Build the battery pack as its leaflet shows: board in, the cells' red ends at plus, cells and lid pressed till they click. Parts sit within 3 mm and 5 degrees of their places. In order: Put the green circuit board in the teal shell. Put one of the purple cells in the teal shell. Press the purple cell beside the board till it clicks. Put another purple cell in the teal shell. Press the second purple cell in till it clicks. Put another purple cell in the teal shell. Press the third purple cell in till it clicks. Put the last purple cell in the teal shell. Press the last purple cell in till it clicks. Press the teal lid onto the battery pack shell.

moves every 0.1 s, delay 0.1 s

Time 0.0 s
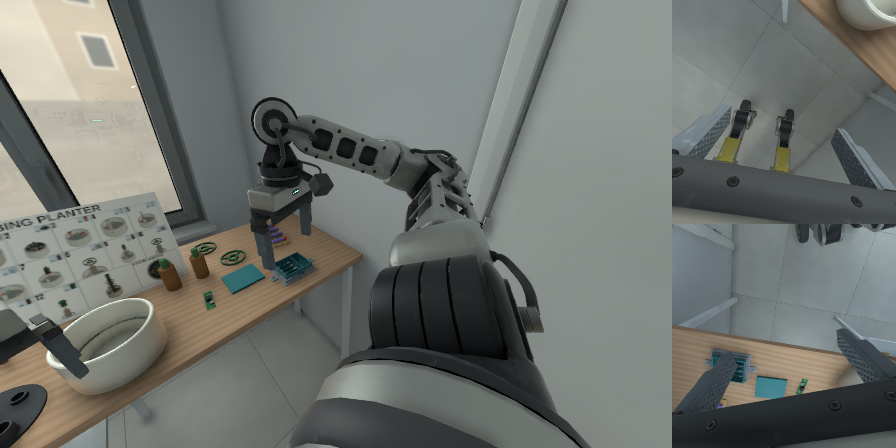C528 R478563338500600500459500409110e544534350 L412577277500600500540500591110e408519205

hold
B503500496
B509500486
B519500472
R500501501 B528499458
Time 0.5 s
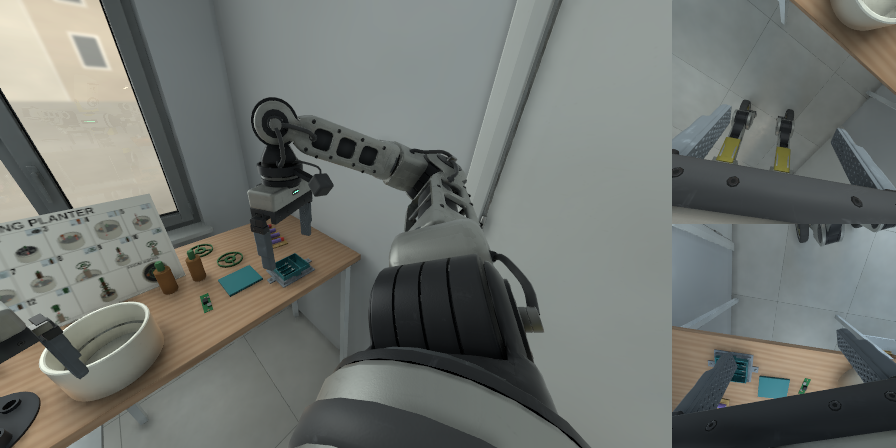C528 R478563338500600500459500409110e543534350 L412577277500600500540500591110e409519203

L499501502 B536498446
B542497436
R500500501 L501500501 B547497430
R500500501 B549497426
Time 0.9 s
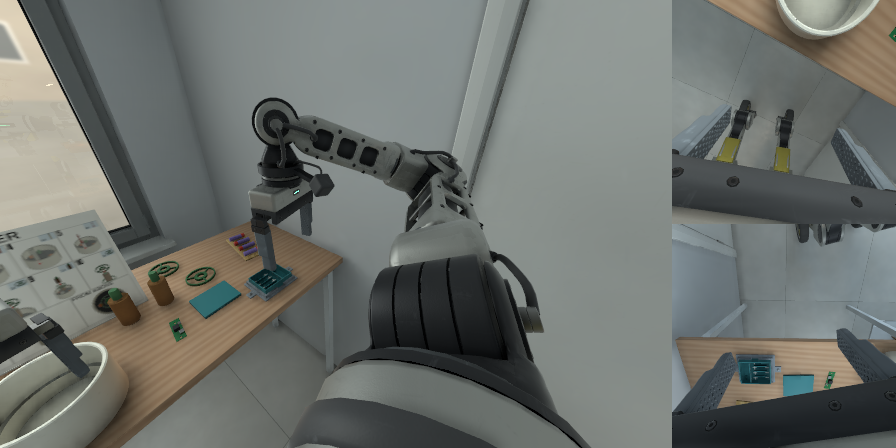C528 R478563338500600500459500409110e543534350 L412577277500600500540500591110e411519201

B550497425
R501500500 B548497426
B545497431
B540497439
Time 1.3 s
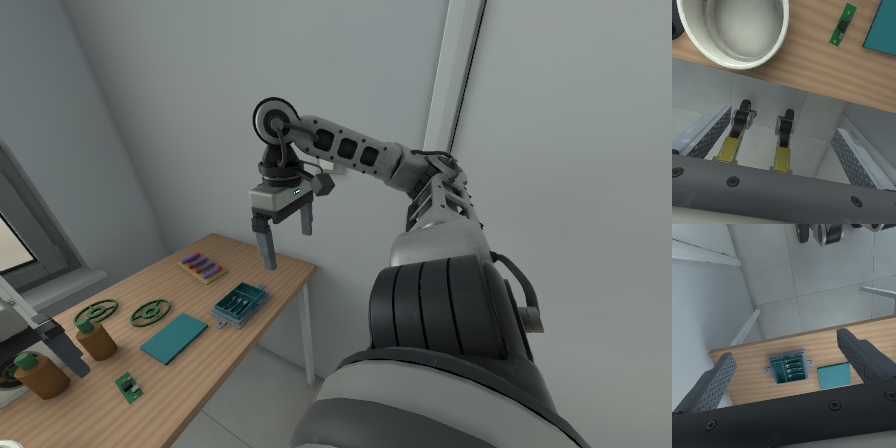C528 R478563338500600500459500409110e544534350 L413577277500600500541500591110e411519201

B534498450
R500500500 B526499462
B516500475
R500499499 B507500489
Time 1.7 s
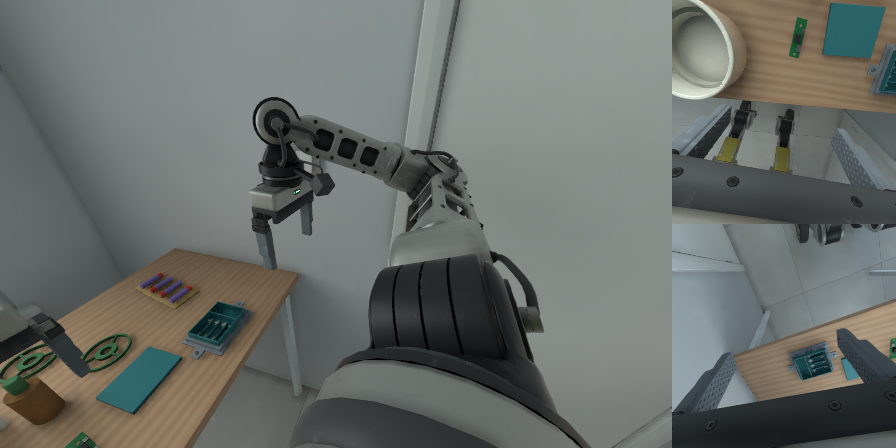C528 R478563338500600500459500409110e544534349 L413577277500600500541500591110e409519203

R500499499 L500499498 B506500506
B515500524
R497501500 B527501542
B537502555
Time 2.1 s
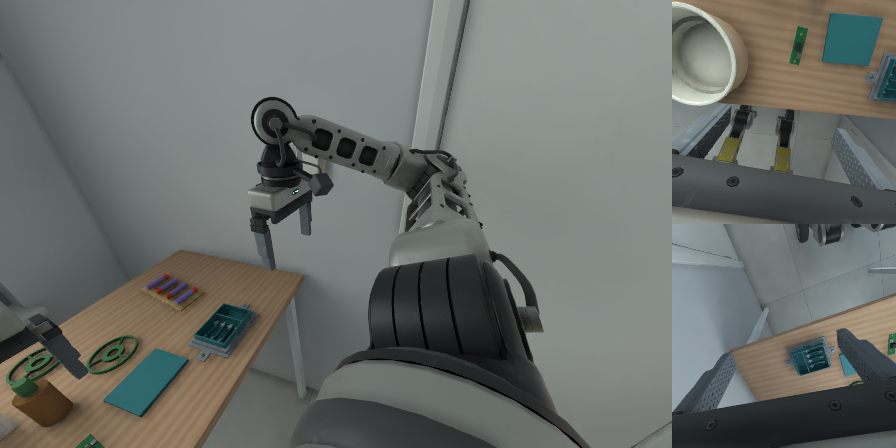C528 R477563338500600500459500409110e546534349 L412577276500600500540500591110e408519206

L498502499 B542502563
R499499499 B543502564
B539502560
B532502549
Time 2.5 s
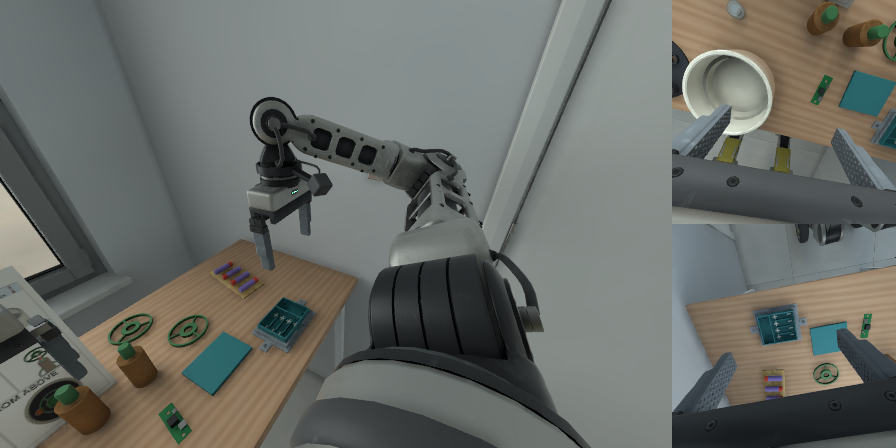C528 R477563338500600500459500409110e549533348 L412577276500600500540500591110e409519205

R502500499 L501499500 B522501534
B511500516
hold
R503500501 L503499501
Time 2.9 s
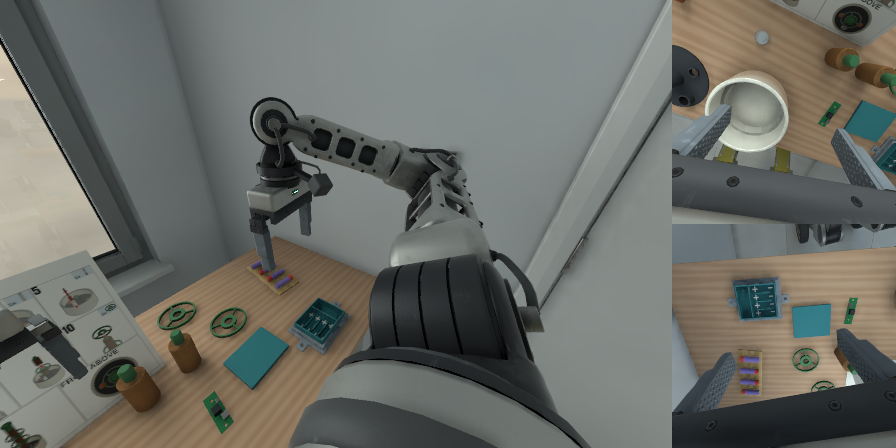C528 R478563338501600500459500409110e544533350 L412577276500600500541500591110e408519204

hold
hold
hold
hold
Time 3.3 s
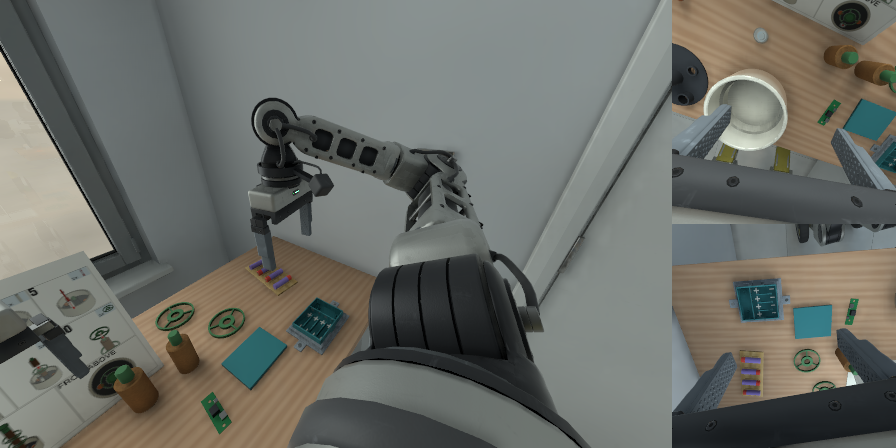C528 R478563338500600500459500409110e544534350 L412577277500600500540500591110e408519205

R498503498500503500473 L494498498500499500500
R496507496500506500460 L487497495500497500500
R492514492500511500463 L478495492500494500500
R487520488500517500460 L473494490500493500500
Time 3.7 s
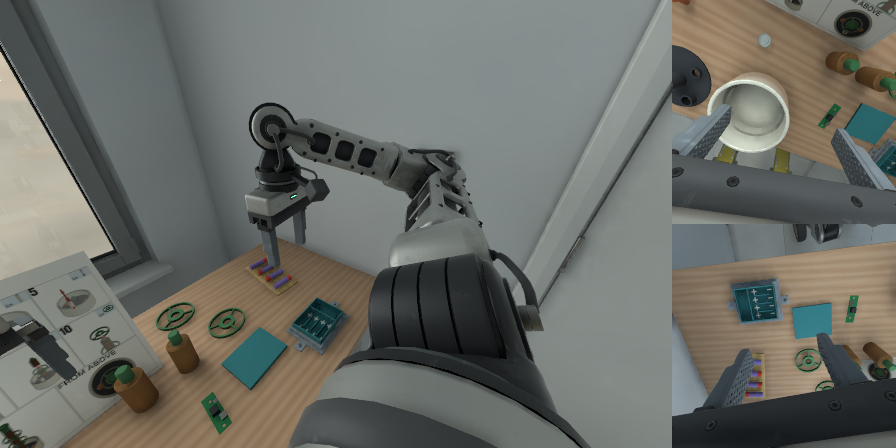C528 R477565337500600500454500411057e544533350 L409576275500600500538500593110e407519204

R483527484500524500473 L471493490500493500500
R480531482500528500500e483490504 L472493490500493500500
R479534480500530500500e477492505 L478494492500495500500
R477536479500532501500 L485496495500497500500
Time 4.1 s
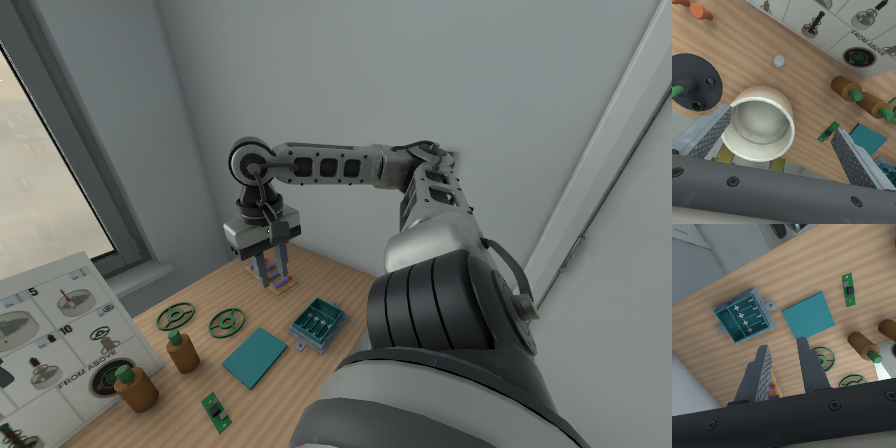C528 R469577330501600500425501434029e539529351 L397573271500600500528500596110e406519200

R477536479500532501500e468493504 L492499498
R477536479500532501500e464495503
R477536479500532501500 L500500500
R477535479500532501500
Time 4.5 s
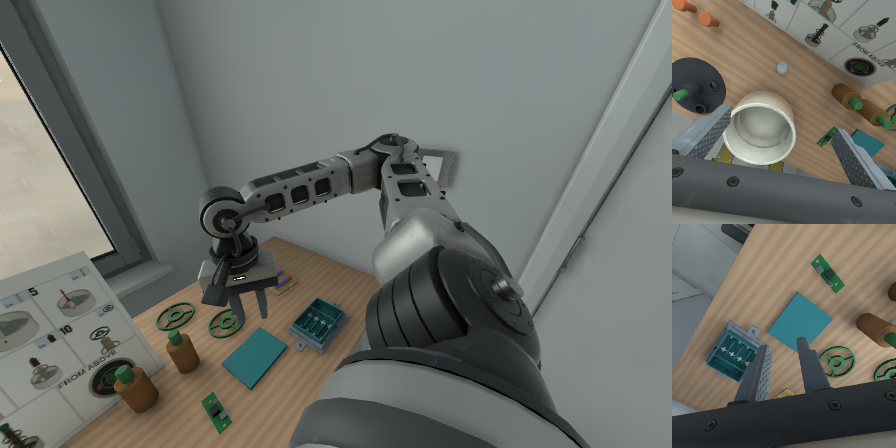C528 R460593321501600500403501475029e525526353 L394573270500600500526500597110e406519199

R477535479500532501500
R477536479500532501500
R477536479500531501500
R477535479500531501500e457509490
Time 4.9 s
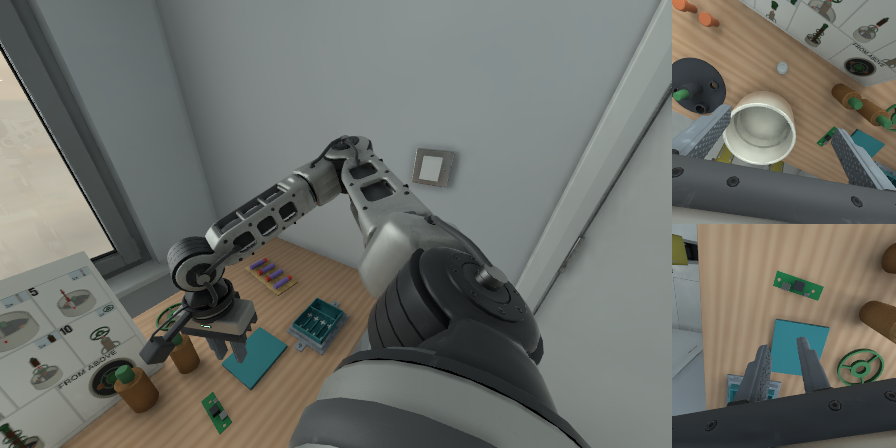C528 R450608312501600500402501522029e506526352 L394573270500600500526500597110e406519199

R479532480500529501500e463511490
R482529483500526501500e468514489
R487523488500519501500e477512491
R492518493500511501500
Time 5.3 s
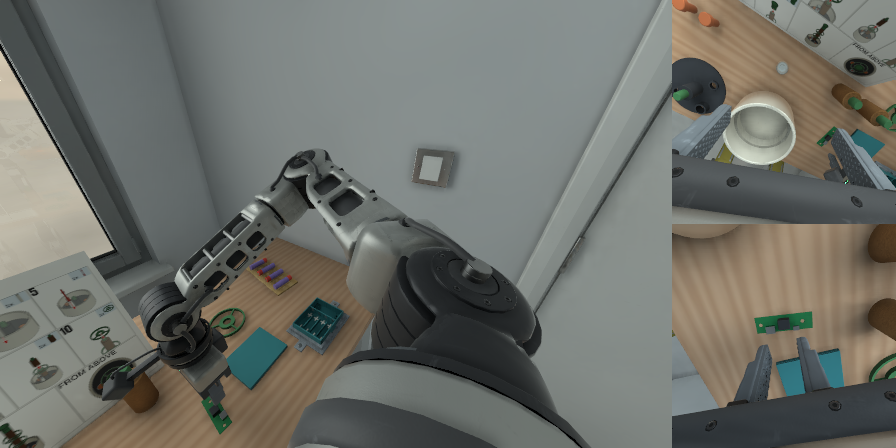C528 R442622304501600500419501558029e489531347 L394572270500600500526500597110e406519199

R496510497500505501500
hold
hold
hold
hold
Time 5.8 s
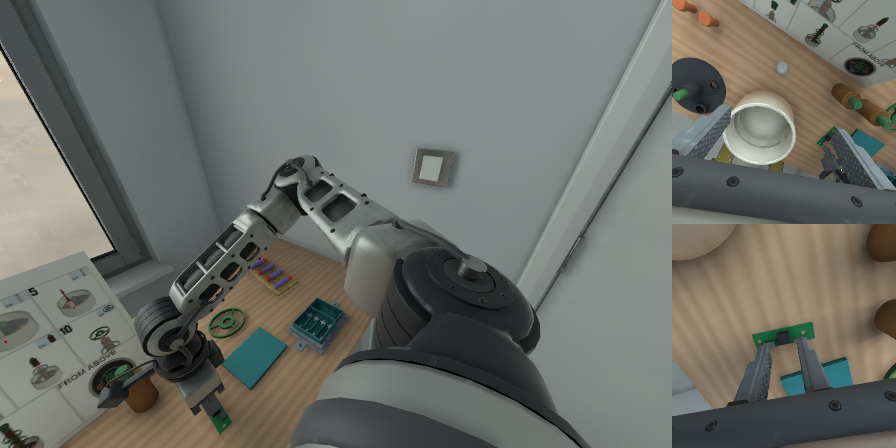C528 R440625303500600500423500564029e486534346 L394572270500600500526500597110e406519199

R500509500
R501517500500501500500
R501519500
R500515500
